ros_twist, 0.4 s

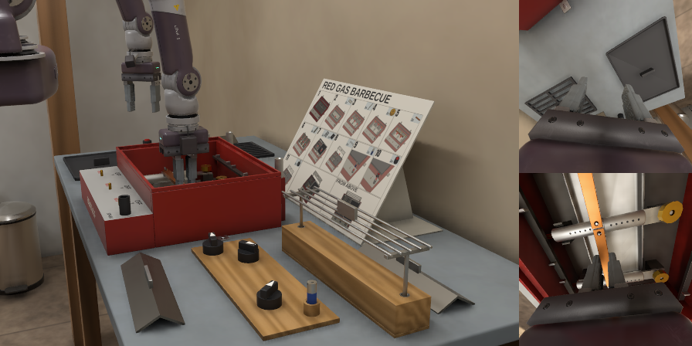R 388 -59 74, -1 1 -100, 100 -1 -1, 15. L 399 381 178, -1 -1 -100, -77 64 0, 64. Base. Camera 67 -1245 439, 37 89 -27, 92 -39 -2

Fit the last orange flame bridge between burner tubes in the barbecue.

right_twist: {linear: {x: -0.001, y: -0.002, z: 0.000}, angular: {x: 0.00, y: 0.00, z: 0.00}}
right_gripper: {position: 0.027}
left_twist: {linear: {x: 0.000, y: 0.000, z: 0.000}, angular: {x: 0.00, y: 0.00, z: 0.00}}
left_gripper: {position: 0.064}
cmd_vel: {linear: {x: 0.000, y: 0.000}, angular: {z: 0.000}}
